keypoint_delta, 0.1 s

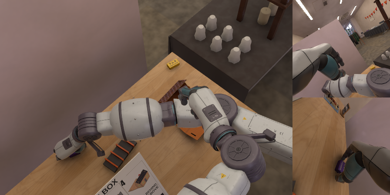R -401 1171 445, -12 96 26, -91 0 -40, 39, tips 21 17 153, 21 99 155, 8 54 93. L 67 770 420, -27 83 48, 39 55 -74, 16, tips 21 -40 154, 30 -76 154, 6 -76 155. Base. Camera 1192, -7 86 50, 100 8 0

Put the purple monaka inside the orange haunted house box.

R500501500486501494514501507t501511500i502488500m500500500 L500500500501503497497498504t500500500i500499500 B500500500
